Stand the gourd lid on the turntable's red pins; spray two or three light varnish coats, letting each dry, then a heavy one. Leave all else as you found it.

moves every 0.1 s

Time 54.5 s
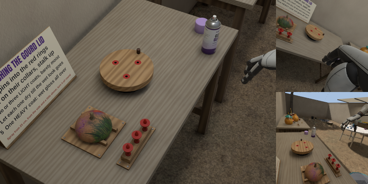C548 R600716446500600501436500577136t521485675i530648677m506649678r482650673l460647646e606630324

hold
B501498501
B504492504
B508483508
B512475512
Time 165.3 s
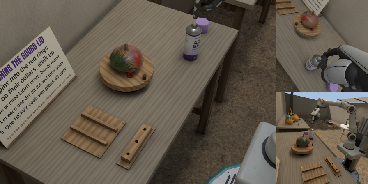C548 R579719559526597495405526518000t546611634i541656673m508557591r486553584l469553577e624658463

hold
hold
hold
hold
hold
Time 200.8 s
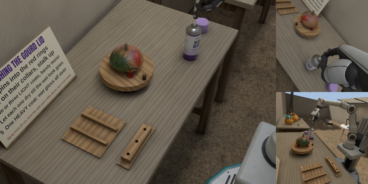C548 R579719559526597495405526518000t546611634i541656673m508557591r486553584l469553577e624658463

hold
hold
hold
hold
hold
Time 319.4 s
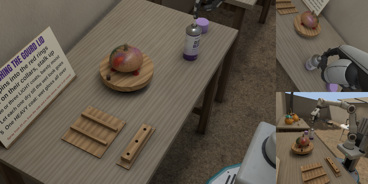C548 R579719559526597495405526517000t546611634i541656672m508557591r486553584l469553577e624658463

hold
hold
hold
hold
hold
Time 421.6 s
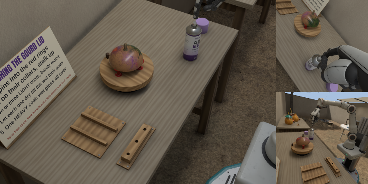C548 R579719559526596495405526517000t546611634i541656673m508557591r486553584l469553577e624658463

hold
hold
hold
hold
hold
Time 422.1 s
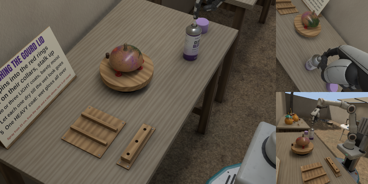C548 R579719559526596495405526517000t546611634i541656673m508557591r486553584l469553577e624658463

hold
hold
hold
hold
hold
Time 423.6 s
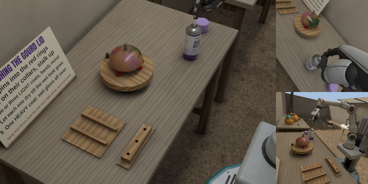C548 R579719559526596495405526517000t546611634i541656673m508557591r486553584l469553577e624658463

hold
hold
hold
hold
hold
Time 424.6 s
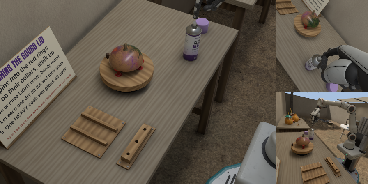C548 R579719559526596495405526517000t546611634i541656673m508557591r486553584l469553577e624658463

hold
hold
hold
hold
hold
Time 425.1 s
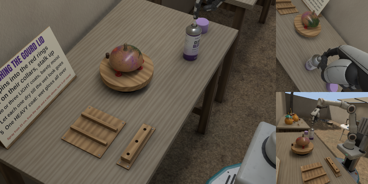C548 R579719559526596495405526517000t546611634i541656673m508557591r486553584l469553577e624658463

hold
hold
hold
hold
hold
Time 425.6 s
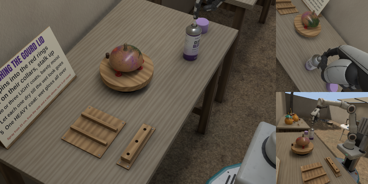C548 R579719559526596495405526517000t546611634i541656673m508557591r486553584l469553577e624658463

hold
hold
hold
hold
hold
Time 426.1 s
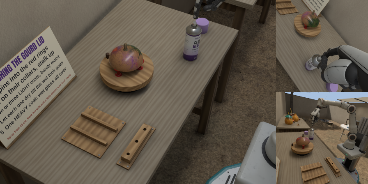C548 R579719559526596495405526517000t546611634i541656673m508557591r486553584l469553577e624658463

hold
hold
hold
hold
hold
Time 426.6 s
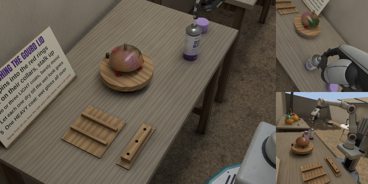C548 R579719559526596495405526517000t546611634i541656673m508557591r486553584l469553577e624658463

hold
hold
hold
hold
hold
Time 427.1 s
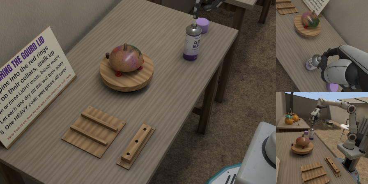C548 R579719559526596495405526517000t546611634i541656673m508557591r486553584l469553577e624658463

hold
hold
hold
hold
hold
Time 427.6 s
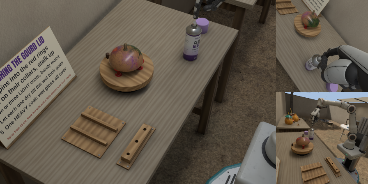C548 R579719559526596495405526517000t546611634i541656673m508557591r486553584l469553577e624658463

hold
hold
hold
hold
hold
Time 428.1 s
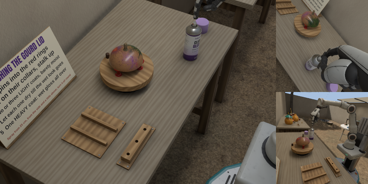C548 R579719559526596495405526517000t546611634i541656673m508557591r486553584l469553577e624658463

hold
hold
hold
hold
hold
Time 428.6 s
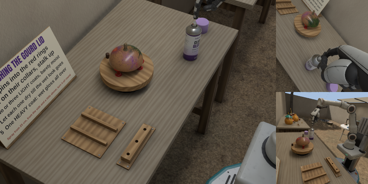C548 R579719559526596495405526517000t546611634i541656673m508557591r486553584l469553577e624658463

hold
hold
hold
hold
hold
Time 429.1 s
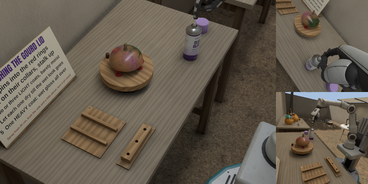C548 R579719559526596495405526517000t546611634i541656673m508557591r486553584l469553577e624658463

hold
hold
hold
hold
hold
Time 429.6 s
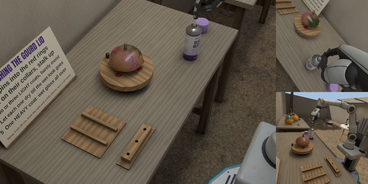C548 R579719559526596495405526517000t546611634i541656673m508557591r486553584l469553577e624658463

hold
hold
hold
hold
hold
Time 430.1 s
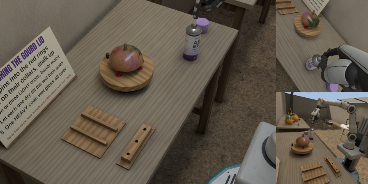C548 R579719559526596495405526517000t546611634i541656673m508557591r486553584l469553577e624658463

hold
hold
hold
hold
hold
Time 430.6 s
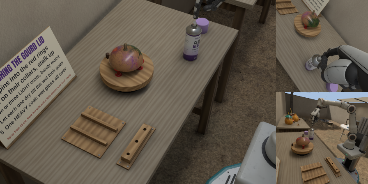C548 R579719559526596495405526517000t546611634i541656673m508557591r486553584l469553577e624658463

hold
hold
hold
hold
hold
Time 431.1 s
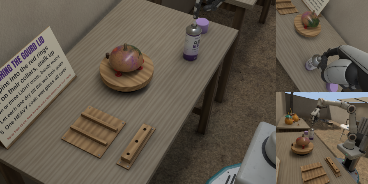C548 R579719559526596495405526517000t546611634i541656673m508557591r486553584l469553577e624658463

hold
hold
hold
hold
hold
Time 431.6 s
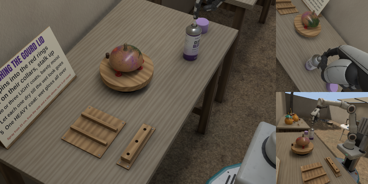C548 R579719559526596495405526517000t546611634i541656673m508557591r486553584l469553577e624658463

hold
hold
hold
hold
hold
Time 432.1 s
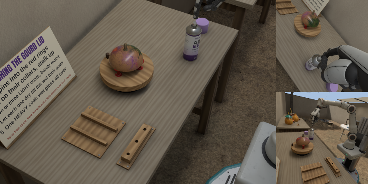C548 R579719559526596495405526517000t546611634i541656673m508557591r486553584l469553577e624658463

hold
hold
hold
hold
hold
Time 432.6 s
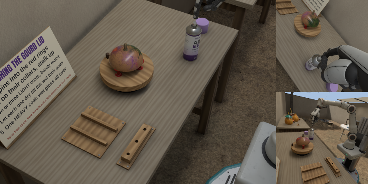C548 R579719559526596495405526517000t546611634i541656673m508557591r486553584l469553577e624658463

hold
hold
hold
hold
hold
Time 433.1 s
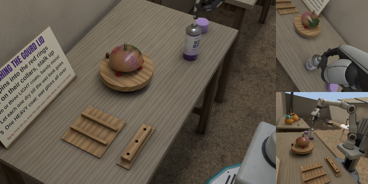C548 R579719559526596495405526517000t546611634i541656673m508557591r486553584l469553577e624658463

hold
hold
hold
hold
hold
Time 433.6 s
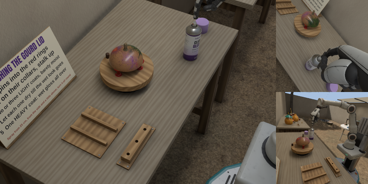C548 R579719559526596495405526517000t546611634i541656673m508557591r486553584l469553577e624658463

hold
hold
hold
hold
hold
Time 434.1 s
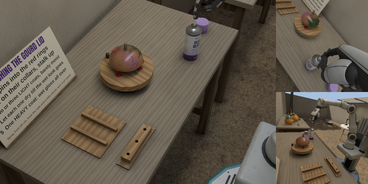C548 R579719559526596495405526517000t546611634i541656673m508557591r486553584l469553577e624658463

hold
hold
hold
hold
hold
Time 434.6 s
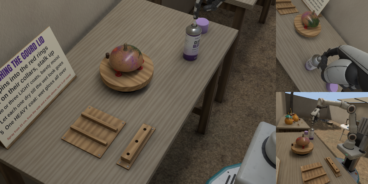C548 R579719559526596495405526517000t546611634i541656673m508557591r486553584l469553577e624658463

hold
hold
hold
hold
hold
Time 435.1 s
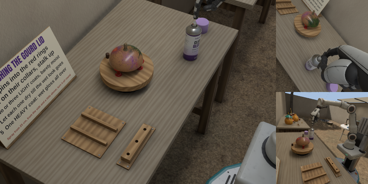C548 R579719559526596495405526517000t546611634i541656673m508557591r486553584l469553577e624658463

hold
hold
hold
hold
hold
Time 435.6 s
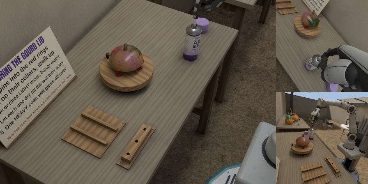C548 R579719559526596495405526517000t546611634i541656673m508557591r486553584l469553577e624658463

hold
hold
hold
hold
hold
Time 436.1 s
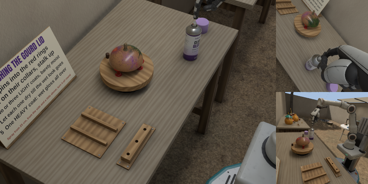C548 R579719559526596495405526517000t546611634i541656673m508557591r486553584l469553577e624658463

hold
hold
hold
hold
hold
